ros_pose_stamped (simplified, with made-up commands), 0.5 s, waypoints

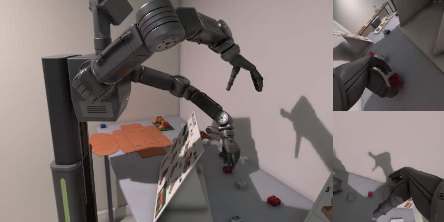R 557 -111 409, 0 0 -100, 100 0 0, 81, tips 13 -10 103, 18 89 104, 3 90 105, -11 90 102, -24 88 86. L 558 50 37, 0 0 -100, -21 98 0, 43, tips 12 -12 104, 20 -67 106, 5 -67 105, -8 -34 55, -18 -33 50. Base. Camera 325 -977 570, -3 96 -27, 100 3 0
right_pose: {position: {x: 0.5572, y: -0.1110, z: 0.4086}, orientation: {x: 0.707, y: 0.707, z: -0.001, w: 0.000}}
right_gripper: {position: 0.0806}
right_thumb: {thumb_x: 0.0125, thumb_y: -0.0104, thumb_z: 0.1033}
right_index: {index_x: 0.0177, index_y: 0.0890, index_z: 0.1043}
right_middle: {middle_x: 0.0033, middle_y: 0.0896, middle_z: 0.1053}
right_ring: {ring_x: -0.0105, ring_y: 0.0899, ring_z: 0.1022}
right_little: {little_x: -0.0237, little_y: 0.0878, little_z: 0.0858}
left_pose: {position: {x: 0.5584, y: 0.0505, z: 0.0366}, orientation: {x: -0.104, y: 0.995, z: -0.001, w: 0.000}}
left_gripper: {position: 0.0425}
left_thumb: {thumb_x: 0.0125, thumb_y: -0.0117, thumb_z: 0.1042}
left_index: {index_x: 0.0196, index_y: -0.0669, index_z: 0.1055}
left_middle: {middle_x: 0.0053, middle_y: -0.0668, middle_z: 0.1051}
left_ring: {ring_x: -0.0084, ring_y: -0.0337, ring_z: 0.0554}
left_little: {little_x: -0.0181, little_y: -0.0332, little_z: 0.0502}
base: {forward: 0.0000, left: 0.0000, turn_left: 0.000}

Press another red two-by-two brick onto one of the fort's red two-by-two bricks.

right_pose: {position: {x: 0.5571, y: -0.1111, z: 0.4086}, orientation: {x: 0.707, y: 0.707, z: -0.001, w: 0.000}}
left_pose: {position: {x: 0.5603, y: 0.0478, z: 0.0185}, orientation: {x: -0.104, y: 0.995, z: -0.002, w: 0.001}}
left_gripper: {position: 0.0272}
left_thumb: {thumb_x: 0.0126, thumb_y: -0.0189, thumb_z: 0.1043}
left_index: {index_x: 0.0196, index_y: -0.0566, index_z: 0.1055}
left_middle: {middle_x: 0.0053, middle_y: -0.0575, middle_z: 0.1051}
left_ring: {ring_x: -0.0084, ring_y: -0.0336, ring_z: 0.0553}
left_little: {little_x: -0.0179, little_y: -0.0332, little_z: 0.0502}
base: {forward: 0.0000, left: -0.0001, turn_left: 0.000}
